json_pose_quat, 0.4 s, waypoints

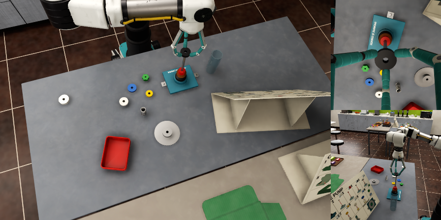R 490 20 1045, 0 0 -100, 92 -39 0, 33, tips 0 -23 199, 20 12 199, -20 12 199. Base. Camera 934 -310 1791, -32 19 -93, 43 90 4
{"arm": {"position": [0.490, 0.020, 1.045], "rotation": [0.001, -0.835, -0.550, -0.001], "gripper": 0.033, "thumb": [0.000, -0.023, 0.199], "index": [0.020, 0.012, 0.199], "middle": [-0.020, 0.012, 0.199]}, "base": [0.000, 0.000, 0.000]}

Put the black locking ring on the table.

{"arm": {"position": [0.534, -0.035, 1.078], "rotation": [-0.001, -0.834, -0.552, 0.003], "gripper": 0.018, "thumb": [0.000, -0.014, 0.196], "index": [0.010, 0.006, 0.195], "middle": [-0.011, 0.005, 0.196]}}
